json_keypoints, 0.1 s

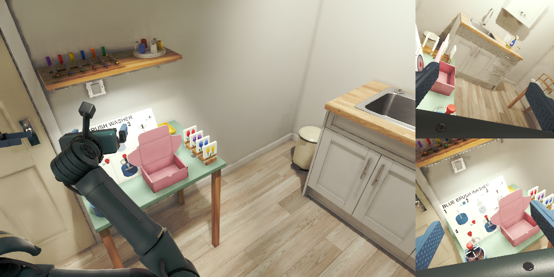R 413 -167 535, 80 52 -29, 54 -84 1, 110. L 426 219 406, 68 -73 -7, -67 -65 36, 110. Base. Camera 12 -633 900, 75 31 -58, 38 -93 -1
{"right": {"points": [316.4, -229.1, 570.1, 377.4, -112.3, 534.6, 448.3, -221.3, 535.8]}, "left": {"points": [344.6, 306.2, 414.2, 382.8, 176.1, 429.0, 469.5, 261.2, 382.7]}, "base": [0.0, 0.0, 0.000]}

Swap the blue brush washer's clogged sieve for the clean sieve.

{"right": {"points": [316.4, -230.2, 569.9, 377.4, -113.4, 534.5, 448.2, -222.4, 535.6]}, "left": {"points": [344.4, 305.3, 414.5, 382.7, 175.1, 429.2, 469.4, 260.3, 383.1]}, "base": [3.2, 24.6, -0.049]}
